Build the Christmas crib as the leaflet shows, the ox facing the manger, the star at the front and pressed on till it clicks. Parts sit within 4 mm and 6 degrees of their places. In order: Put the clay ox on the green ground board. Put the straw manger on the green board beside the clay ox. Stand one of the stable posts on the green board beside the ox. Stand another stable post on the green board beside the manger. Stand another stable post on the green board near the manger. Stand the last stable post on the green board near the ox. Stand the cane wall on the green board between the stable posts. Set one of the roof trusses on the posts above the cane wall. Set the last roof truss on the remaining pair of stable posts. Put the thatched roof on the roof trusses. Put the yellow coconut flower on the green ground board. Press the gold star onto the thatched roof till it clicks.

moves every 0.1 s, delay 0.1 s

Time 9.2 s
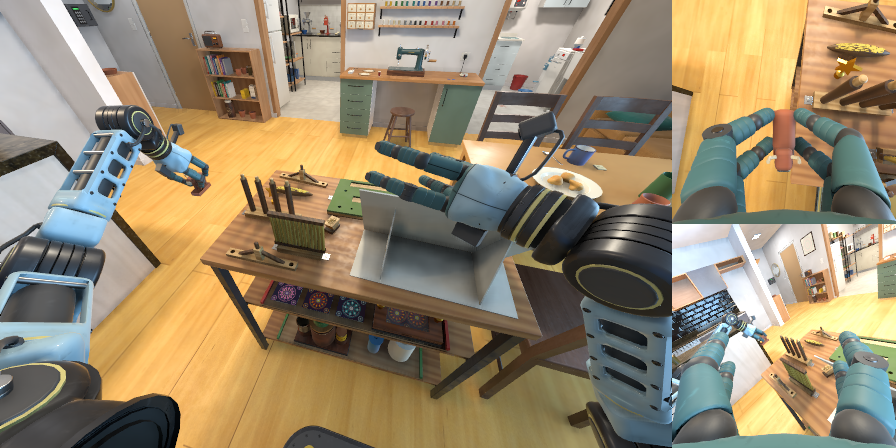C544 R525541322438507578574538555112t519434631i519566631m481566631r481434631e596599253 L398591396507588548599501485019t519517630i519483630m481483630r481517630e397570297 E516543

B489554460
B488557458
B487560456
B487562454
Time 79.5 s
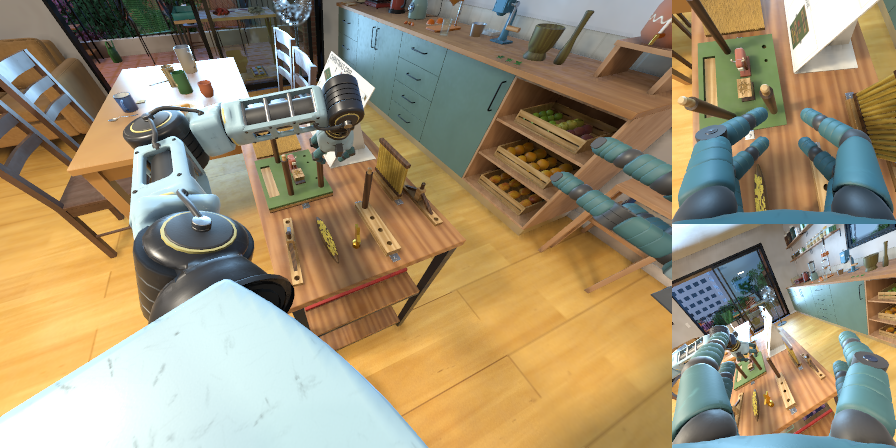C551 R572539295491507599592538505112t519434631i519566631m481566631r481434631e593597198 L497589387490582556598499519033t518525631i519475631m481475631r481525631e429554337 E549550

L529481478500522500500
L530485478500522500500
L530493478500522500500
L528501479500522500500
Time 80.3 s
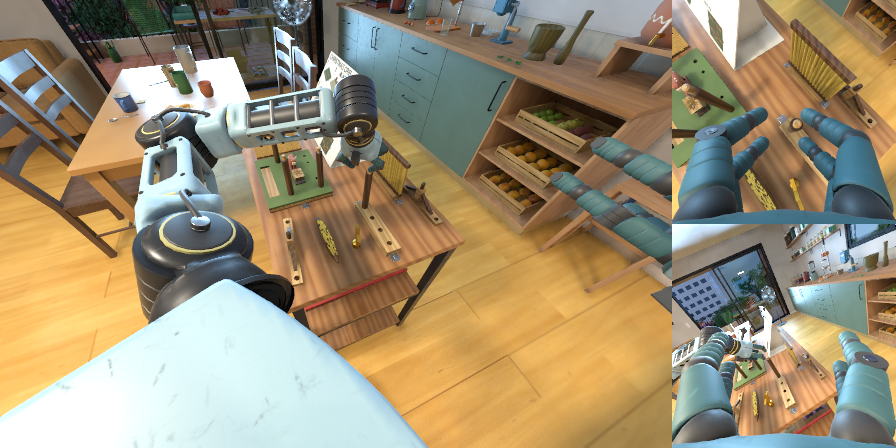C551 R572539295491507599592538505112t519434631i519566631m481566631r481434631e593597198 L518588373519582554594501466033t518525631i519475631m481475631r481525631e432555339 E549550

L507514494500507500500
L503508496500503500500
hold
L499501498
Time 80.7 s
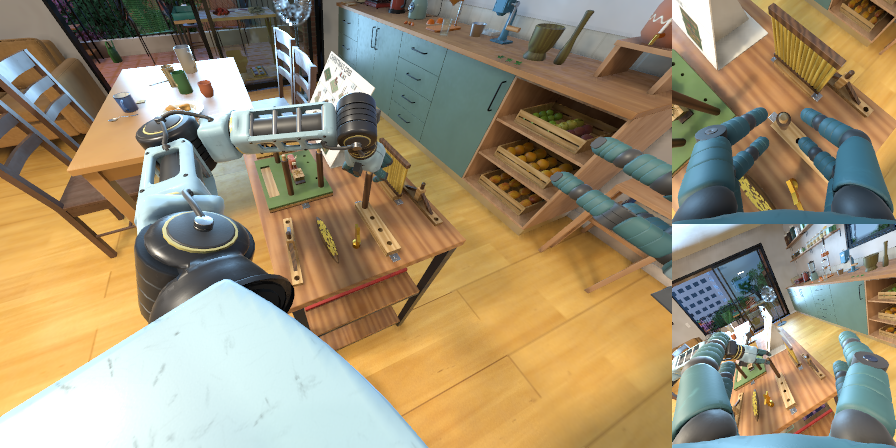C551 R572539295491507599592538505112t519434631i519566631m481566631r481434631e593597198 L520592371523582553592500460033t518525631i519475631m481475631r481525631e432556338 E549550

L499500499
hold
hold
L500503499
L499508498
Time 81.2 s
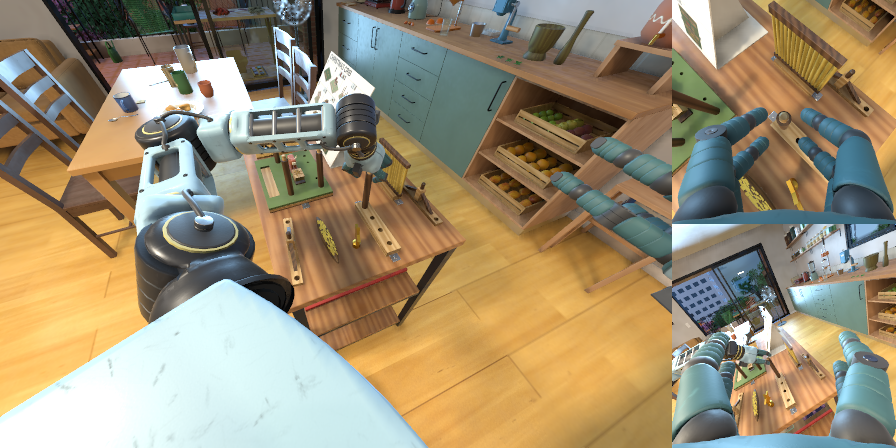C551 R572539295491507599592538505112t519434631i519566631m481566631r481434631e593597198 L520592371523582553592500460033t518525631i519475631m481475631r481525631e432556338 E549550

L499516498
L499521498
L499524498
L499523498t500494500i500506500m500505500r500494500
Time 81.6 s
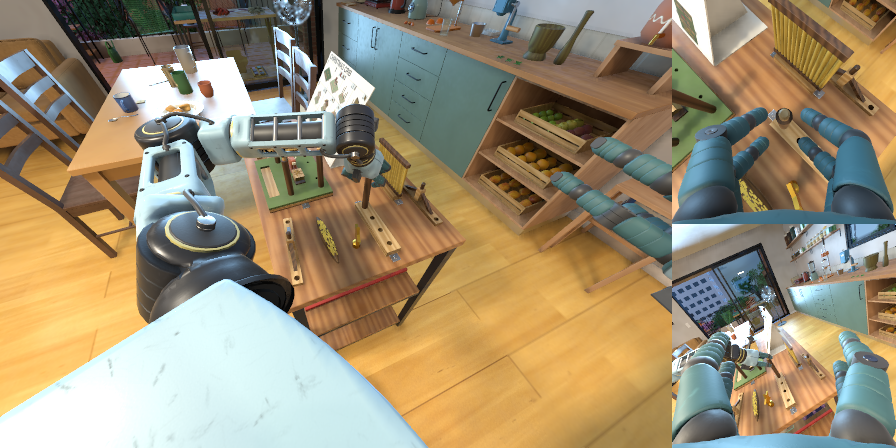C551 R572539295491507599592538505112t519434631i519566631m481566631r481434631e593597198 L520598371523582553592500460033t518525631i519475631m481475631r481525631e431556338 E549550

L499517498t500497500i500503500m500502500r500498500
L500510499t500495499i500508498m500507498r500493498
L500505499t500495500i500505500m500504500r500495500
Li500505500
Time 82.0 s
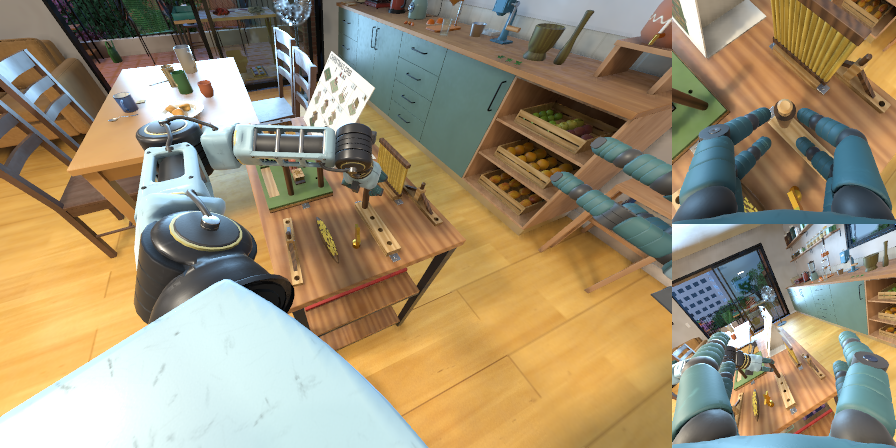C551 R572539295491507599592538505112t519434631i519566631m481566631r481434631e593597198 L520604371523582553592500460024t518520631i519480631m481479630r481520630e431557338 E549550

Lt500496501i500504501m500503501
Lt500496500i500504500m500503500r500496500
Lt500501500i500499500m500504500r500496500
Lt500498499i500503499m500502500r500499500
Lt500494498i500510497m500507498r500494498
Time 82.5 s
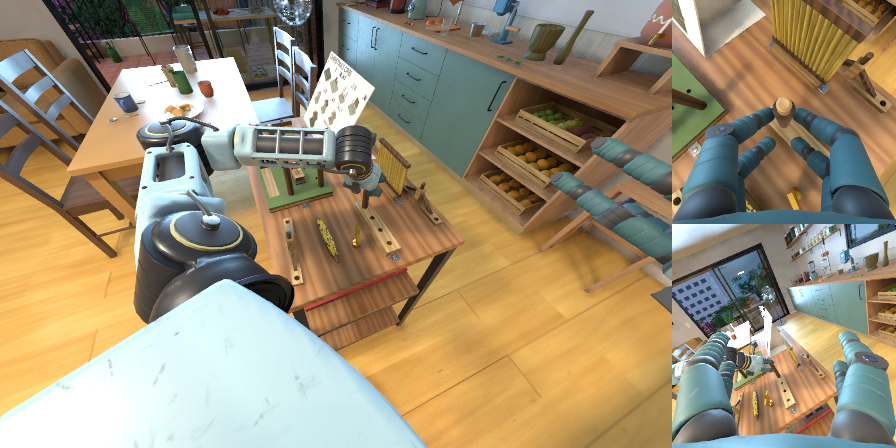C551 R572539295491507599592538505112t519434631i519566631m481566631r481434631e593597198 L520604371523582553592500460018t518517631i519483632m481484631r481515631e431557338 E549550

Lt500490496i500516494m500511495r500489495
Lt500489496i500517493m500513494r500487494
Lt500489496m500510496r500490496
Li500517493m500505498r500495498
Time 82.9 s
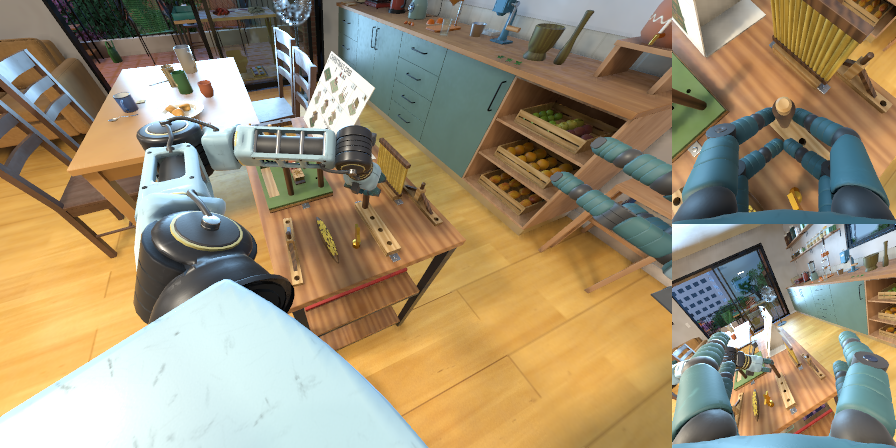C551 R572539295491507599592538505112t519434631i519566631m481566631r481434631e593597198 L520604371523582553592500460014t518515631i519485631m481493627r481506627e431557338 E549550

hold
L499496499
L499492499
L498486502
L496482507500499500500
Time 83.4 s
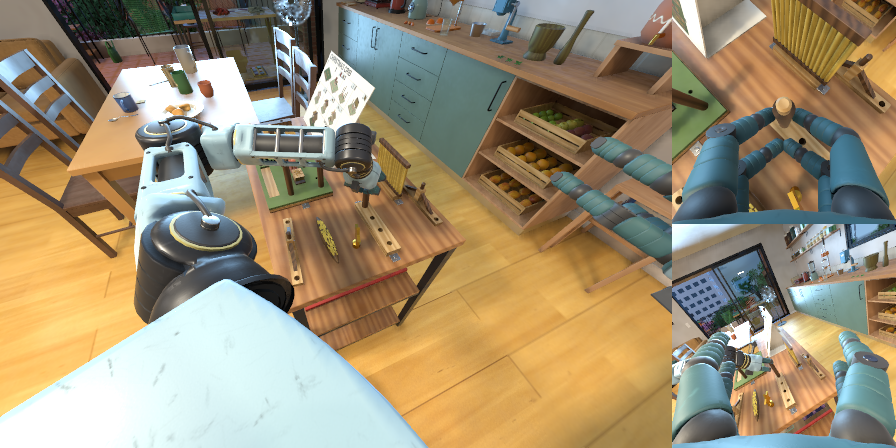C551 R572539295491507599592538505112t519434631i519566631m481566631r481434631e593597198 L520603371523582553592500460014t518515631i519485631m481493627r481506627e431557338 E549550

L491479518500497500500
L486479530500495500500
L480481542500494500500
L476483550500493500500
